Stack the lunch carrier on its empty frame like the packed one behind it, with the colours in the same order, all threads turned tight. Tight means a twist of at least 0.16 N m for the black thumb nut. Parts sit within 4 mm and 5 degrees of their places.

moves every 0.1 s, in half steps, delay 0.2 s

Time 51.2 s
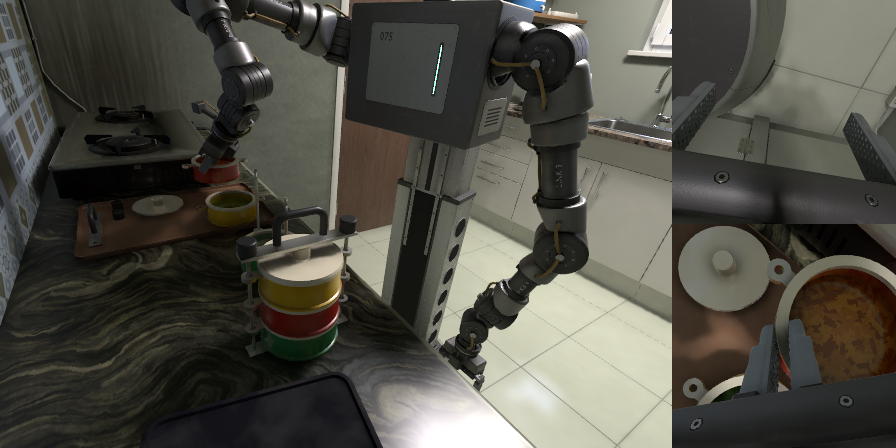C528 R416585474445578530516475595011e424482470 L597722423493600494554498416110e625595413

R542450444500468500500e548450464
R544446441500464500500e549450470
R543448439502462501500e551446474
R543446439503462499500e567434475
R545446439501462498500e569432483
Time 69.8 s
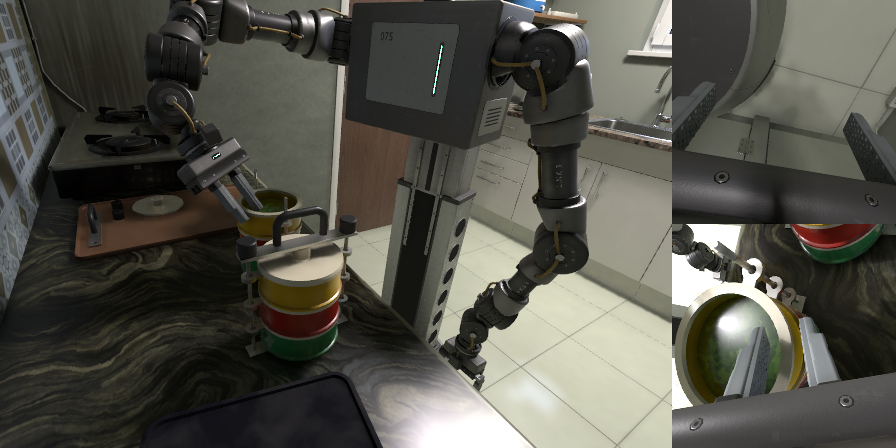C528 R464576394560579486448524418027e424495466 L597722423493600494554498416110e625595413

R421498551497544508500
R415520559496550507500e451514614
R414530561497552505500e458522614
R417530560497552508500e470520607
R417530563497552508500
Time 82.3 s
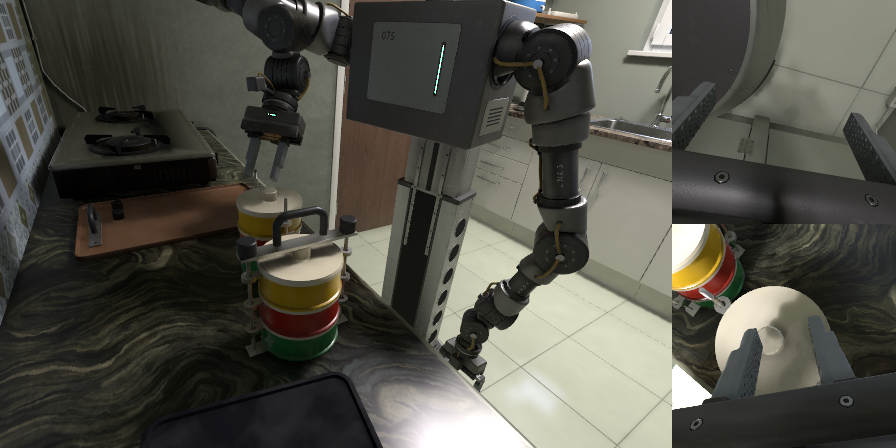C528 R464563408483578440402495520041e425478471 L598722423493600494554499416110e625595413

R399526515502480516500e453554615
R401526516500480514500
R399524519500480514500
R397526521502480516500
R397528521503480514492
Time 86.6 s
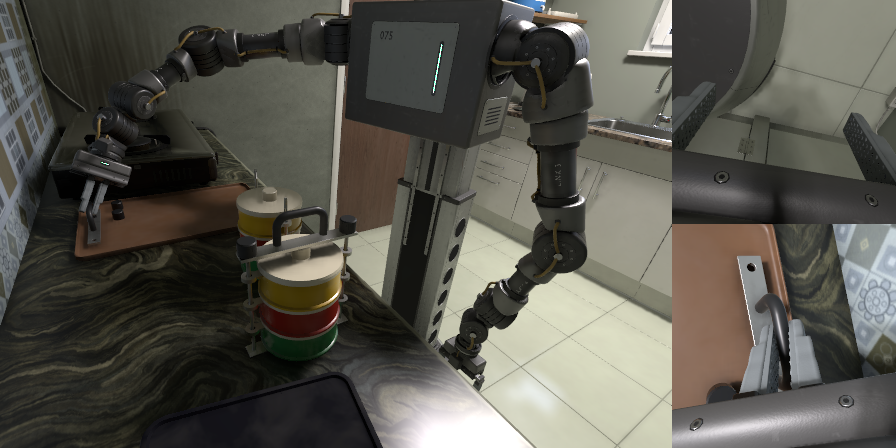C528 R362599432489575435425451456011e409516518 L597722423493600494554498416110e625595414

R500472500
hold
hold
hold
R523488494
R549476484
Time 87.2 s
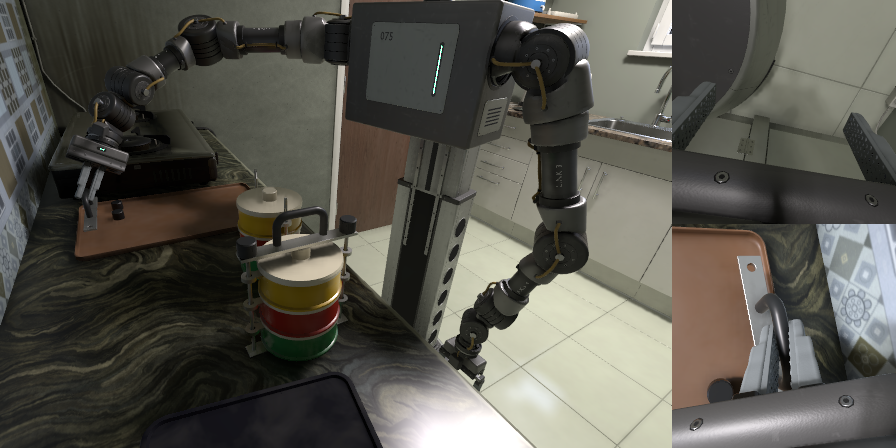C528 R362592432489575435425451456011e408510520 L597722423493600494554498416110e625595413

R573466477
R588460472
R596456470
R596456470
R599456470
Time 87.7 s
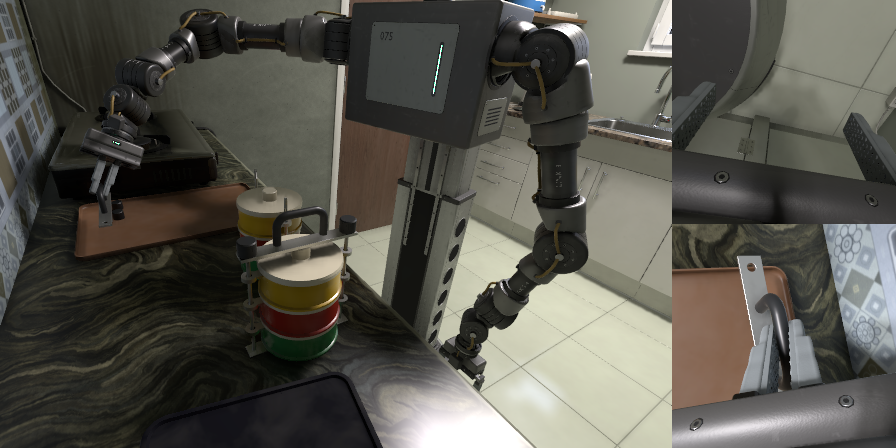C528 R376585427488575435425450456011e408505524 L597722423493600494554498416110e625595413

R600458468
R599456467e501468477
R598456469e502466465
R599456470e503464459
R598458472
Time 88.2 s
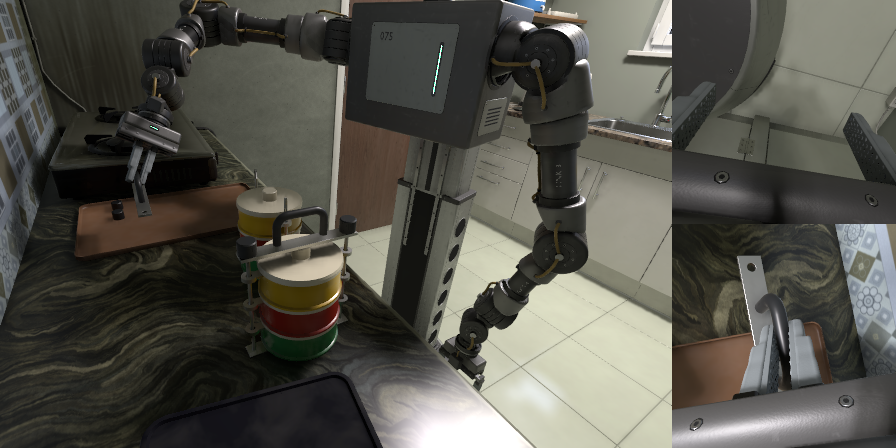C528 R402574419488575435425450456011e409498522 L597722423493600494554498416110e625595413

R600460473
R601464474
R605464476
R605466479e524452417
R604470480e533446411
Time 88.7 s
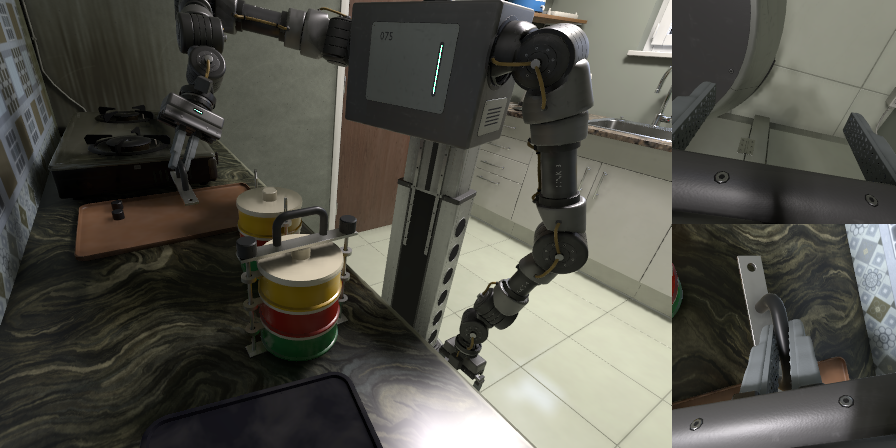C528 R429563411488575435425451456011e410489509 L597722423493600494554498416110e625595413

R608472483e544444402
R605476486e555440399
R599478489500500500500e564438403
R580484491e562450421
R557490494e548466446
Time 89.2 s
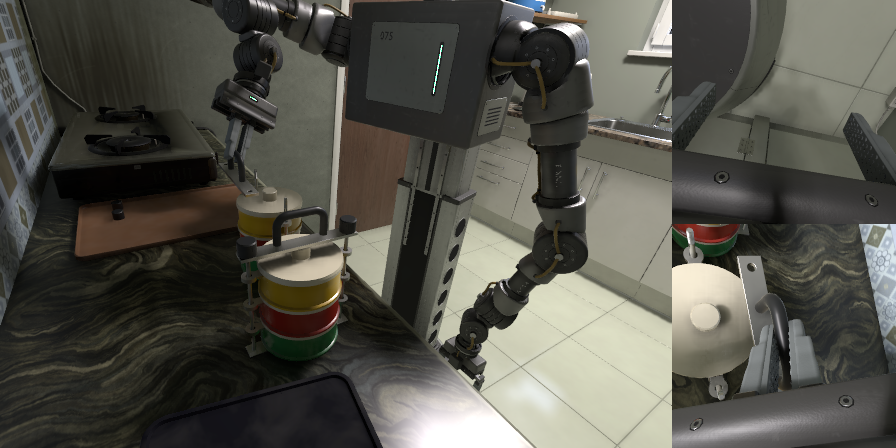C528 R457555406489575435425450456011e420475484 L597722423493600494554498416110e625595413

R527494499e526482472
R507498500e504494493
R499500502e499500502
Re499500502
hold
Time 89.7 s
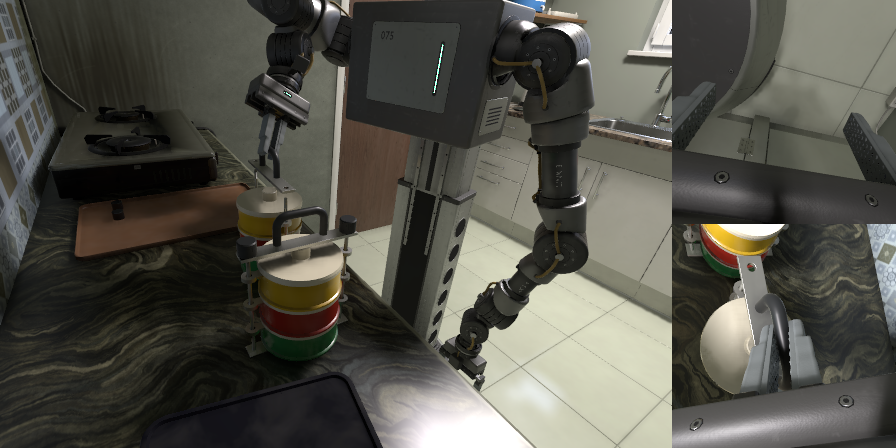C528 R470552404488575435425450456011e430466471 L597722423493600494554498416110e625595413

hold
R504504501500494500500
R506510502500490500500
R504514501500492500500
R502518501
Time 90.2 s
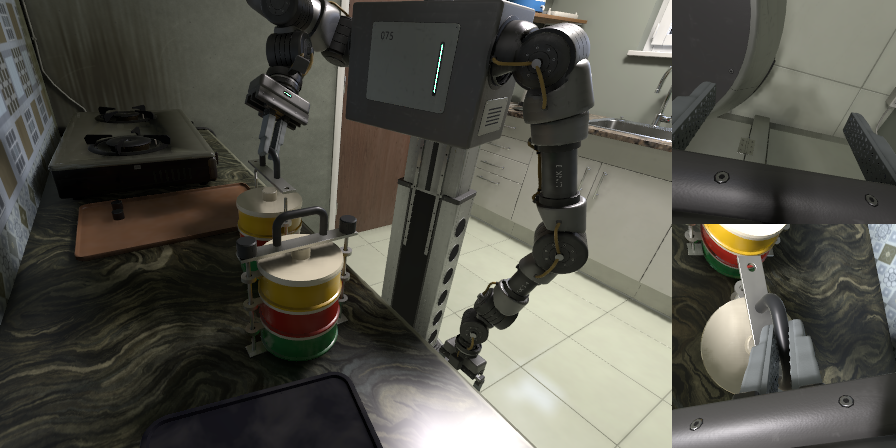C528 R471552405490575435426450455011e430467472 L597722423493600494554498416110e625595413

R502518501
R502518501
R502522501
R501526498
hold
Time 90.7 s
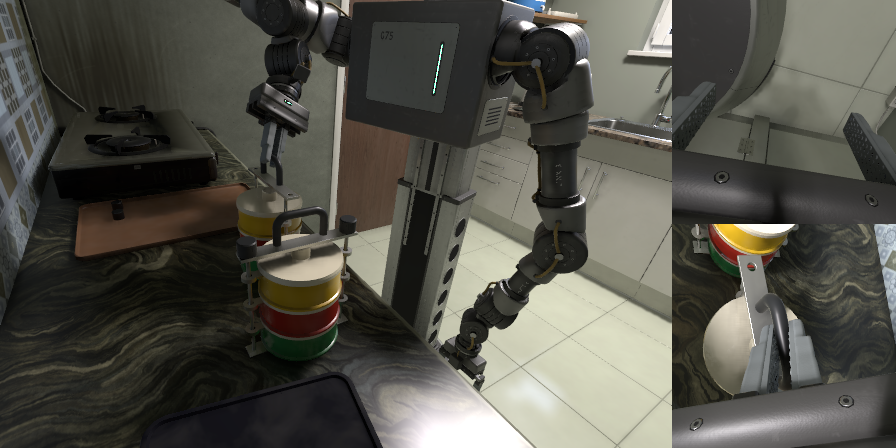C528 R471556405492574433427450453011e427472472 L597722423493600494554498416110e625595413

hold
R502518494
hold
R503514495
R503504495
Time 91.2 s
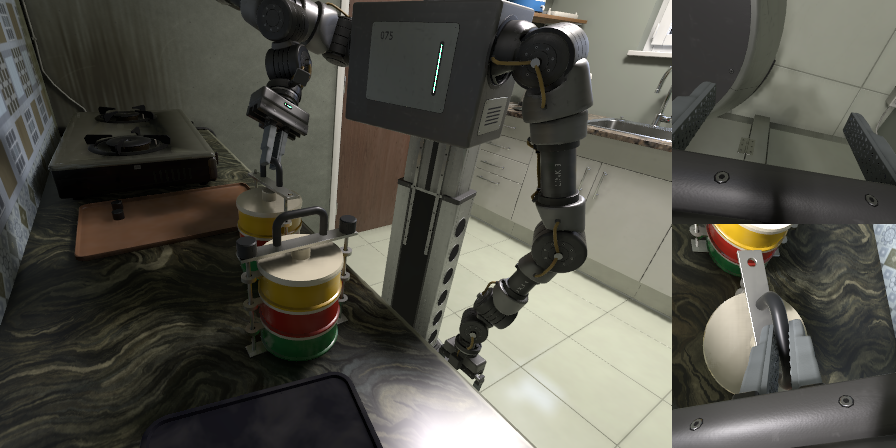C528 R471557405491573433427449454011e427474471 L597722424493600493554498416110e625595413

R503490495
R502478494504500501500
R500470493500504500500e518460502
R499472494497506501500e517466499
R498480496499506502500
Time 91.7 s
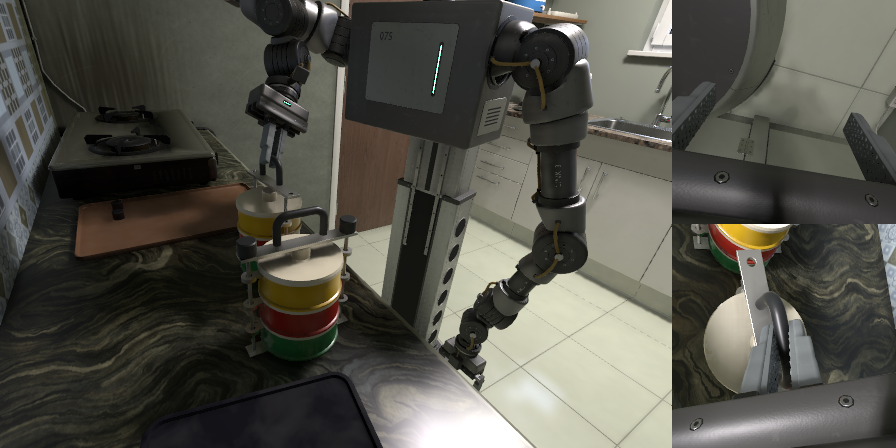C528 R471556405492576435427451452011e428471472 L597722423493600494554498416110e625595413

R497490498500504500500
hold
hold
hold
R500504500504502501500
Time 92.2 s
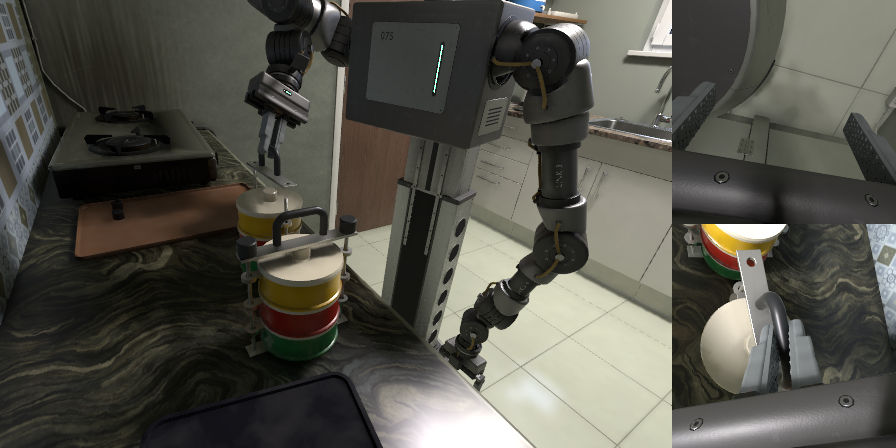C528 R470551404489575435425450456011e431466472 L597722423493600494554498416110e625595413

R500508500507502500500
R498512499510502499500
R497514501510502499500
R498512503507502500500
R499506502504502501500
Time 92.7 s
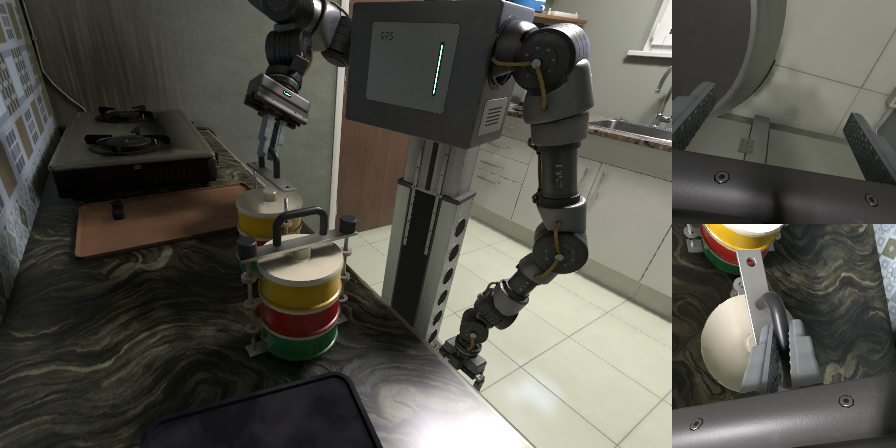C528 R470553404488578438425453455011e431465470 L597722423493600494554498416110e625595413

R500502500
hold
hold
hold
R500506500
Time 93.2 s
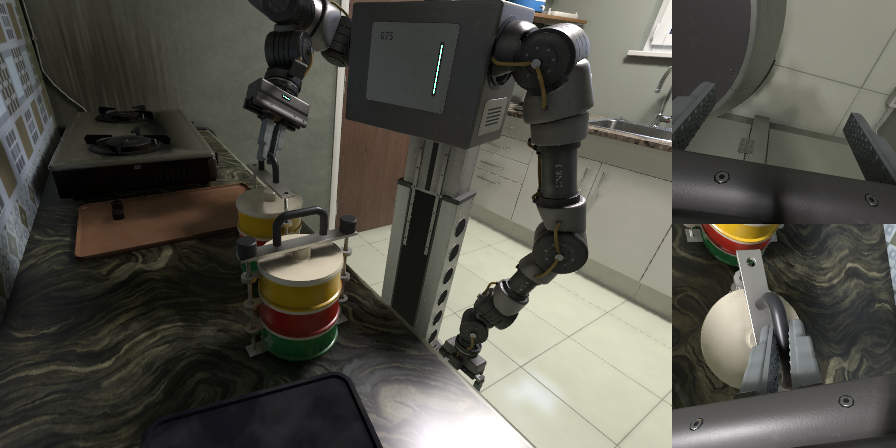C528 R470554404487580442424454454011e433465469 L597722423493600494554498416110e625595413

R500514500
R500518500
R500516500
R500514500
R500514500
hold
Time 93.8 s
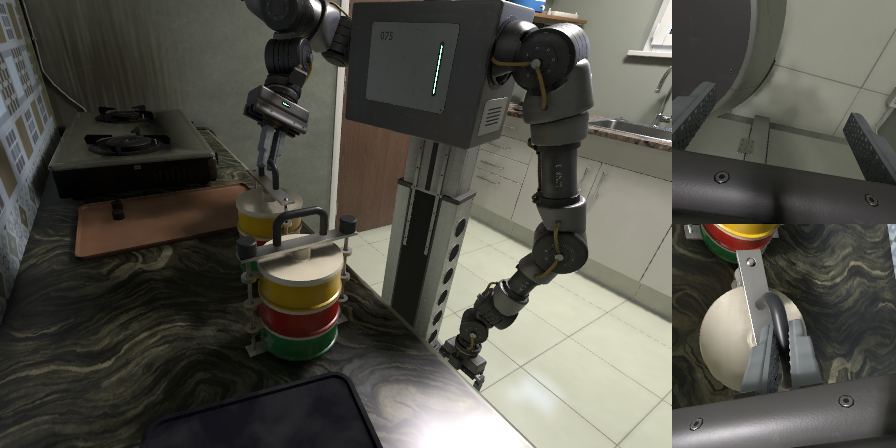C528 R470558404487580442424454454011e432468467 L597722423493600494554498416110e625595413

hold
hold
R500502500500498500521
hold
hold
hold
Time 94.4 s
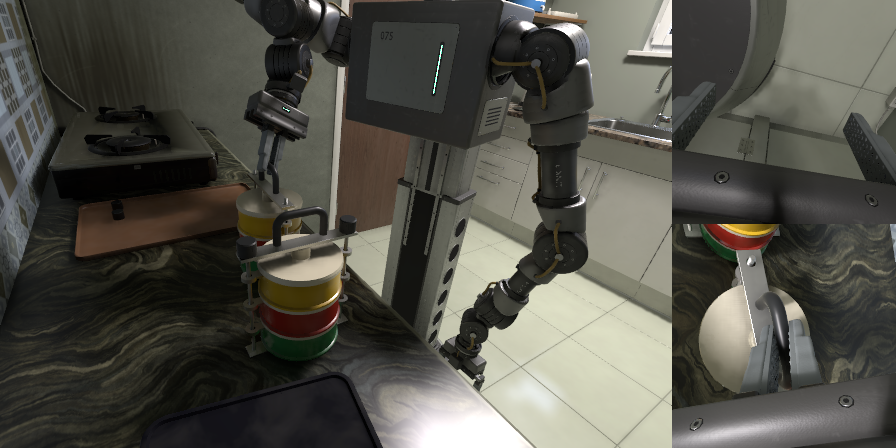C528 R470560404488580441424454453013e431470467 L597722423493600494554498416110e625595413

R502496501
R502474508
R496454514
R467452521506498499500
R433466528512498501500e462482583
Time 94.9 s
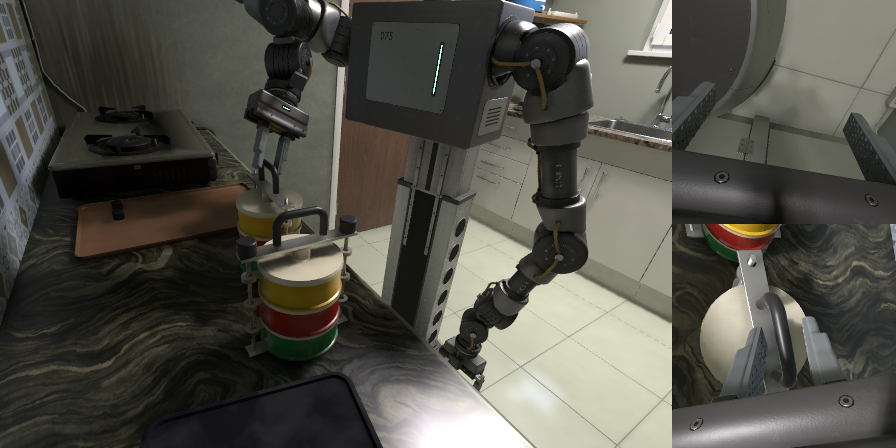C528 R470558405488580441424454453032e431469468 L597722423493600494554498416110e625595413

R407488527514496500500e453504589
R395508524517494499500e452522583
R391522526517494499500e456532574
R395530529517494499510e466532562
R400536532517494499500
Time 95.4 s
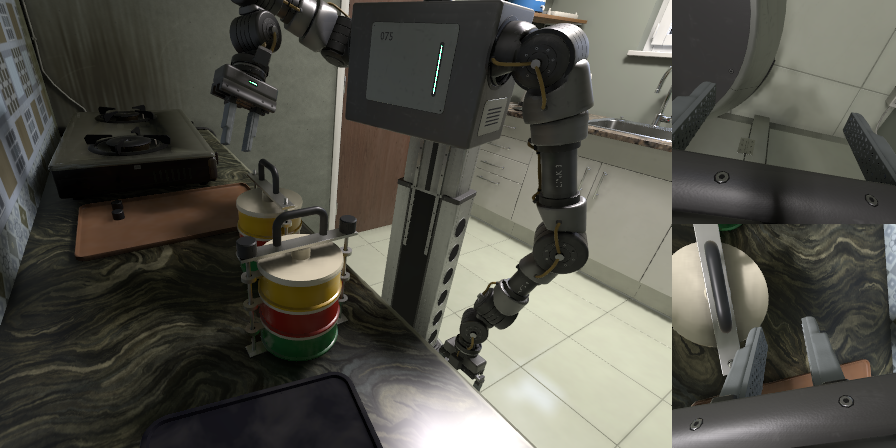C528 R452551411490586450426460446032e422466488 L597722423493600494554498416110e625595413

R402542536516494501500
R405550538516494501500
R411556540517494499500
R413558541517494499500
R415558542517494499500e491526506
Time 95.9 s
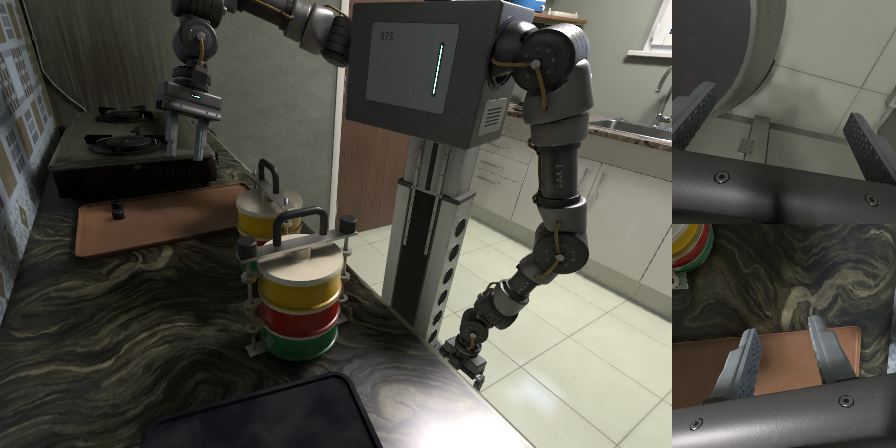C528 R425562420493593463429469437042e415476502 L597722423493600494554498416110e625595413

R415558542517494499500e493526496
R413560541517494499500
R413560541516494501500e492544490
R413558541516494501500
R414560543516494498500
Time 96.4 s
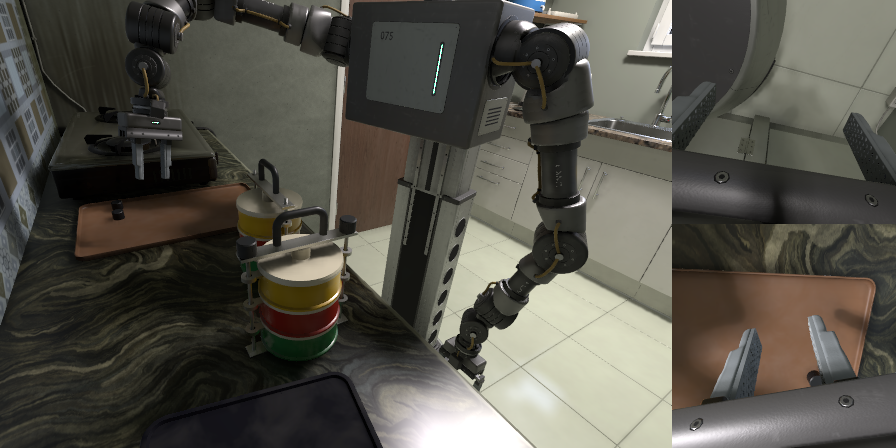C528 R401578432496598478433482428042e412484503 L597722423493600494554498416110e625595413

R415558542516494498500
R416556540517494499500
R420554538516494498500
R434544531513496499500
R452530521510496499500
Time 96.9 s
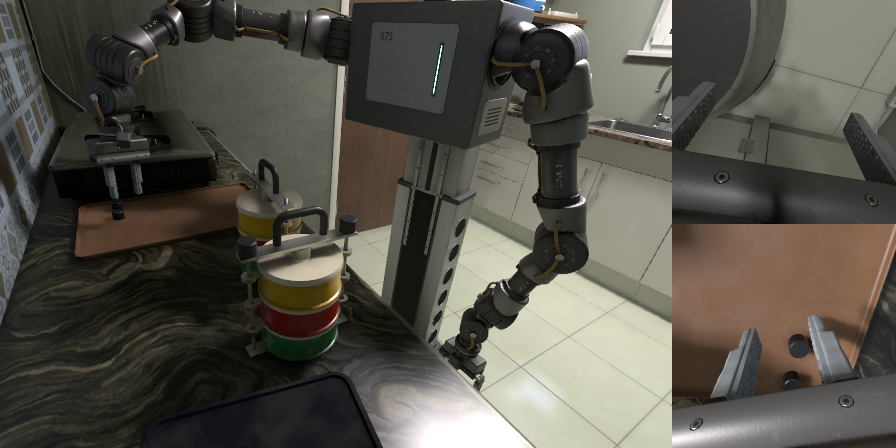C528 R378594443499600493437494423042e412496494 L597722423493600494554498416110e625595413

R476514511
hold
hold
hold
R502514501
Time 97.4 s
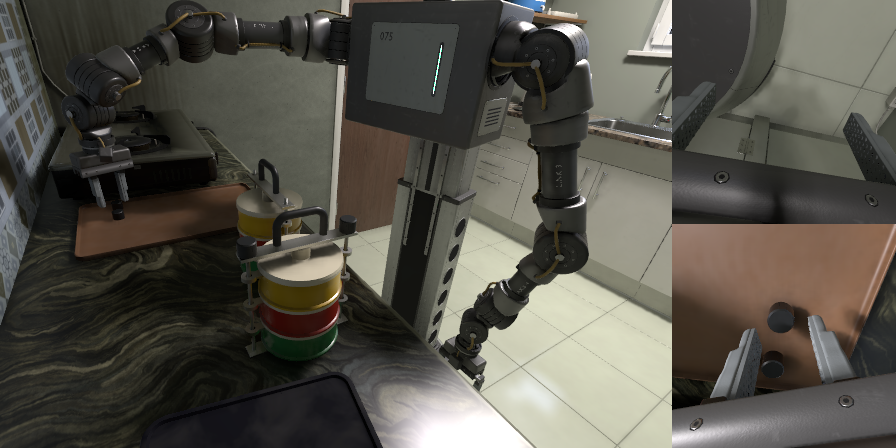C528 R367601448501600500439501420042e415505484 L597722423493600494554498416110e625595413

R502528504499502502500
R501534506
R501532503
R500530500
R500526500
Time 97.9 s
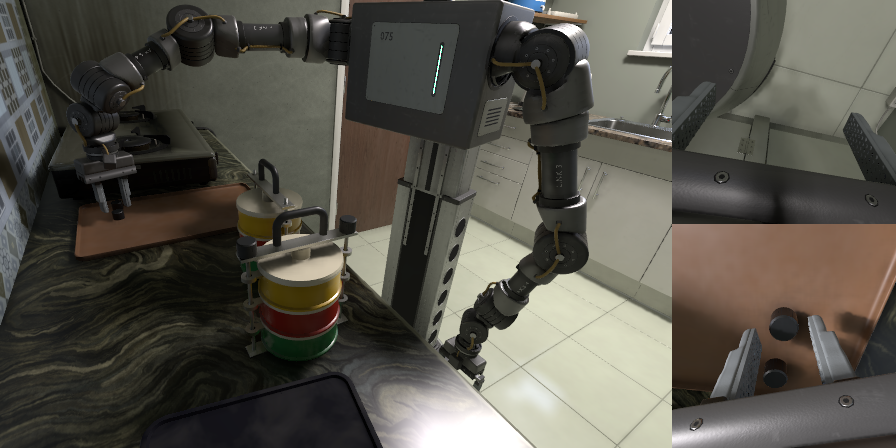C528 R368606449500600500439500421042e414508485 L597722423493600494554498416110e625595413

R500514500
hold
hold
R500498500500500500460
R500500500500500500460
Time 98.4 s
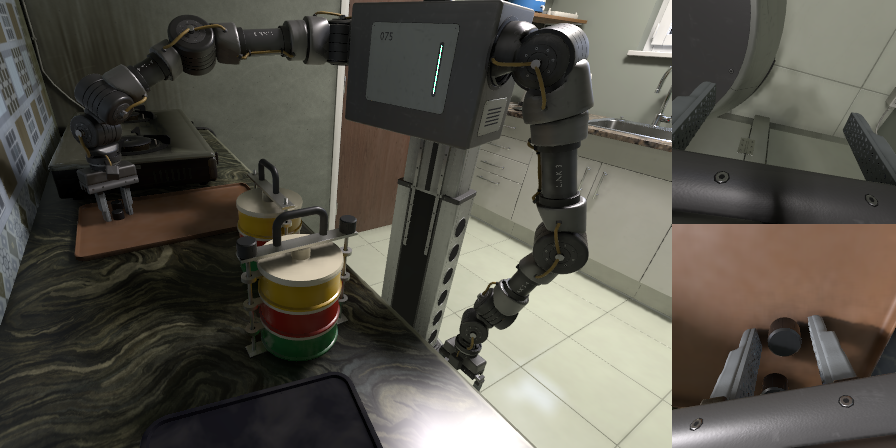C528 R368611449500600500439500421042e415512483 L597722423493600494554498416110e625595413

R500500500500500500460
R500500500500500500465
hold
hold
R500496500
R500480500
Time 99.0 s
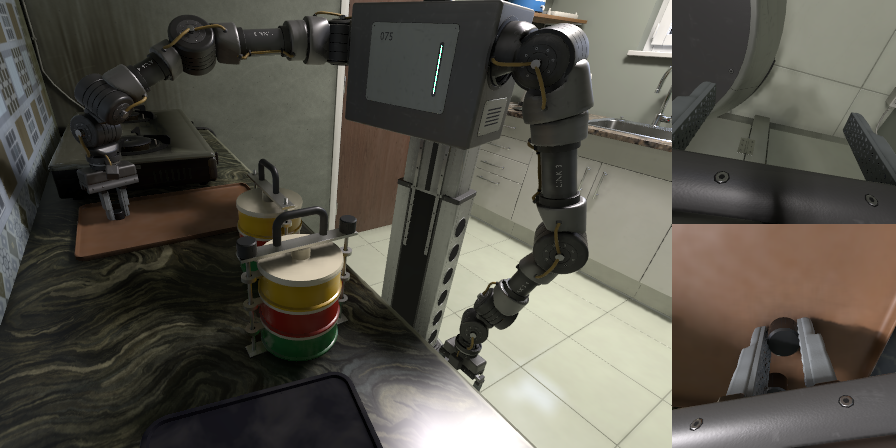C528 R368611449500600500439500421024e415512483 L597722423493600494554498416110e625595413

R500462500
R500452500
R502456501
R502474501
R500492500
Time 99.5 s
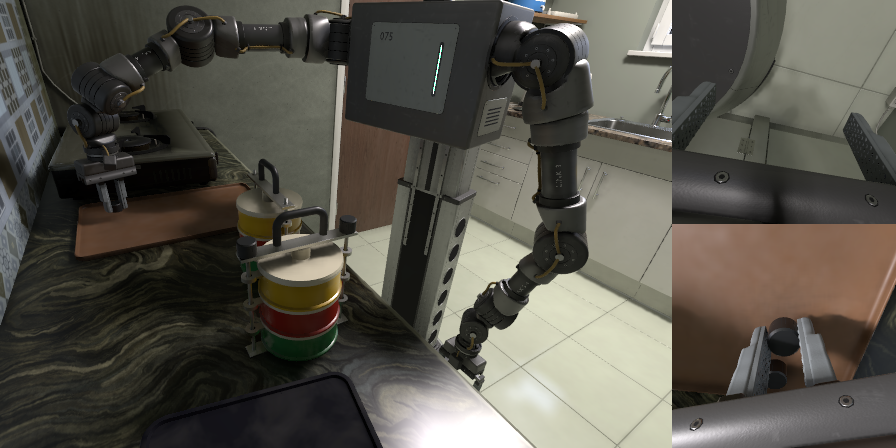C528 R368604449500600500439499421024e414507485 L597722423493600494554498416110e625595413

hold
hold
R518492488497496501500
R539482473495490504500
R560472460491484506500
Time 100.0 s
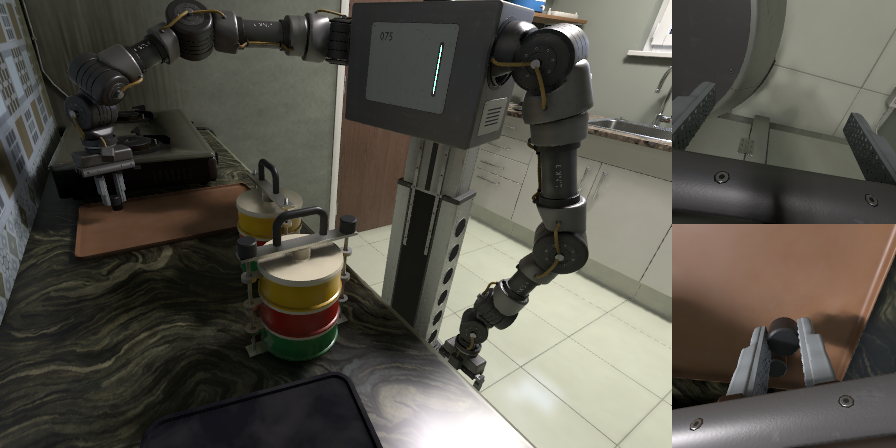C528 R368601449500600500439500421024e414504486 L597722423493600494554498416110e625595413

R574466453489480505500
R581464446489478505500
R583464444488480507500
R581464443488480507500
R583462444490478508500
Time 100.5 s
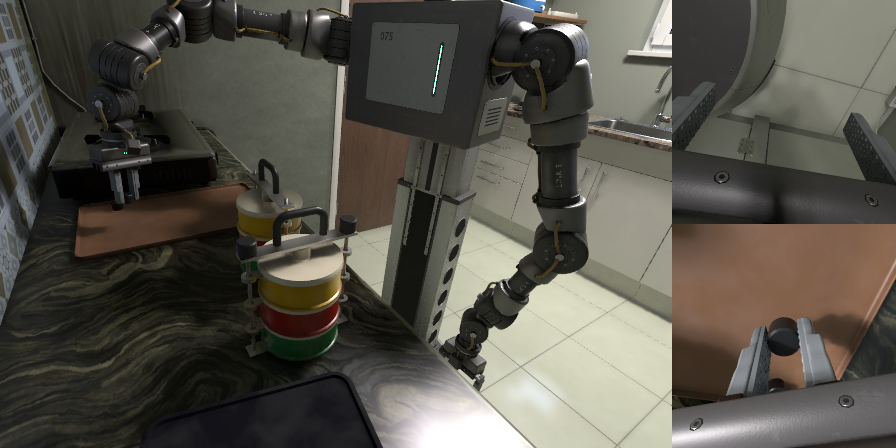C528 R384594438495600492451490413024e412494492 L597722423493600494554498416110e625595413

R581464446489478509500
R583464444489480509500
R583464444489480509500
R583464444492478509500
R581464446492478509500
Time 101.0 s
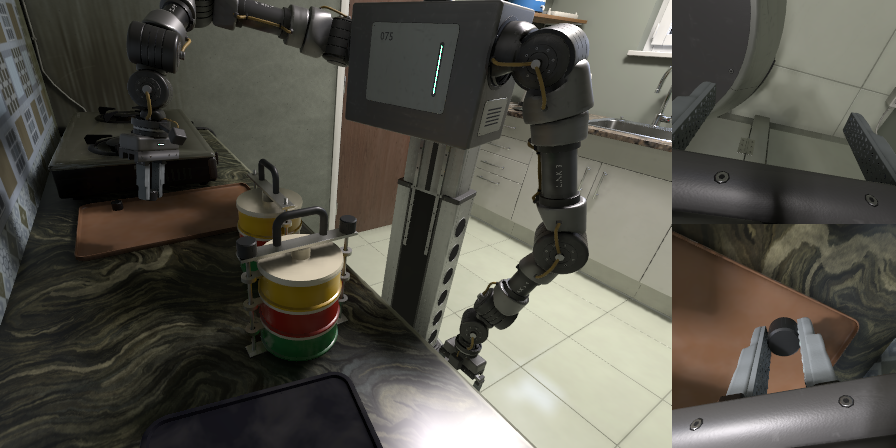C528 R406584423489597480470478407024e414486491 L597722423493600494554498416110e625595413

R581464446492480512500
R585466448495480511500
R588466450499480509500e541466438
R589468453504480505500e549464434
R593472458508478503500
